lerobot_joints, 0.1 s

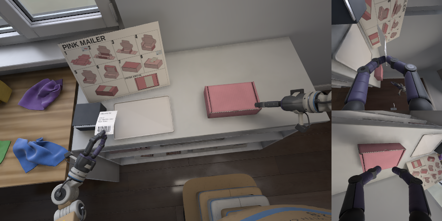R joints 107 30 -98 118 -57 -13 86, 438 -74 944, 40 42 -82, -11 91 41, 25, tips 0 -21 146, 0 20 146. L joints -6 72 -38 65 51 52 -88, 415 528 896, 85 -53 0, 0 0 100, 0, tips 0 5 146, 0 -7 146. Torso joints 439. Base. Camera 191 249 1559, 40 4 -91, -10 -99 -8
{"right_j1.pos": 106.8, "right_j2.pos": 29.9, "right_j3.pos": -97.9, "right_j4.pos": 117.6, "right_j5.pos": -57.0, "right_j6.pos": -12.7, "right_j7.pos": 85.6, "right_grip.pos": 19, "right_thumb_x.pos": 0.0, "right_thumb_y.pos": -21.1, "right_thumb_z.pos": 146.3, "right_index_x.pos": 0.0, "right_index_y.pos": 20.1, "right_index_z.pos": 146.5, "left_j1.pos": -6.3, "left_j2.pos": 72.2, "left_j3.pos": -37.7, "left_j4.pos": 64.6, "left_j5.pos": 51.0, "left_j6.pos": 51.7, "left_j7.pos": -87.6, "left_grip.pos": 0, "left_thumb_x.pos": 0.0, "left_thumb_y.pos": 4.9, "left_thumb_z.pos": 145.6, "left_index_x.pos": 0.0, "left_index_y.pos": -6.9, "left_index_z.pos": 146.2, "t1.pos": 439.3, "forward.pos": 0.0, "left.pos": 0.0, "turn_left.pos": 0.0}

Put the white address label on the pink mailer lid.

{"right_j1.pos": 106.8, "right_j2.pos": 29.9, "right_j3.pos": -97.9, "right_j4.pos": 117.6, "right_j5.pos": -57.0, "right_j6.pos": -12.7, "right_j7.pos": 85.6, "right_grip.pos": 19, "right_thumb_x.pos": 0.0, "right_thumb_y.pos": -20.9, "right_thumb_z.pos": 146.5, "right_index_x.pos": 0.0, "right_index_y.pos": 20.4, "right_index_z.pos": 146.6, "left_j1.pos": -6.3, "left_j2.pos": 72.2, "left_j3.pos": -37.7, "left_j4.pos": 64.6, "left_j5.pos": 50.9, "left_j6.pos": 51.7, "left_j7.pos": -87.6, "left_grip.pos": 0, "left_thumb_x.pos": 0.0, "left_thumb_y.pos": -4.5, "left_thumb_z.pos": 141.1, "left_index_x.pos": 0.0, "left_index_y.pos": 8.3, "left_index_z.pos": 138.7, "t1.pos": 439.3, "forward.pos": 0.1, "left.pos": 0.1, "turn_left.pos": 0.0}
